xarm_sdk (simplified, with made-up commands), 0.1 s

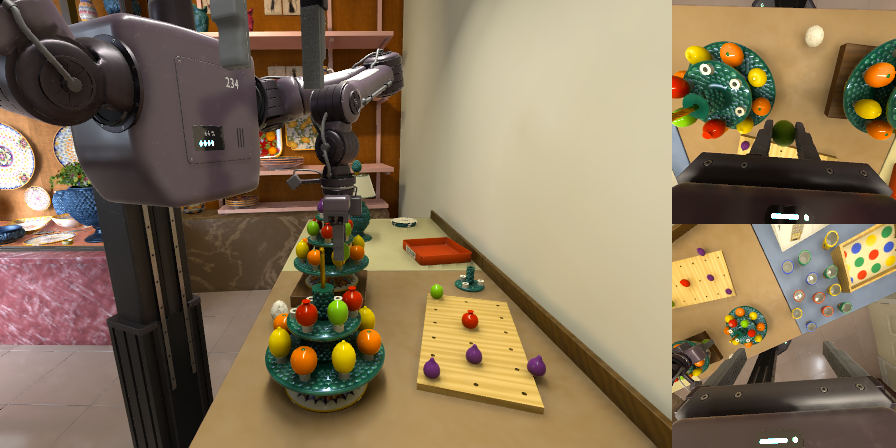R 393 -204 1352, 0 0 -100, 0 -100 0, 110. L 304 121 1067, 0 0 -100, -29 96 0, 30. Base. Camera 562 -474 1290, -39 89 -25, 92 40 -2
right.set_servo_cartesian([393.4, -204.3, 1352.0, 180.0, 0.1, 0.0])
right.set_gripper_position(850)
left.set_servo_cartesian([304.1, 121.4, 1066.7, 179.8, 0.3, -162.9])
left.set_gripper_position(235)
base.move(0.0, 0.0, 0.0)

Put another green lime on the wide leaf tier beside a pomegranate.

right.set_servo_cartesian([393.6, -205.4, 1351.8, 180.0, 0.1, 0.0])
left.set_servo_cartesian([287.3, 69.0, 1074.2, 179.8, 0.2, -166.9])
left.set_gripper_position(0)
base.move(-0.1, -0.1, 0.0)
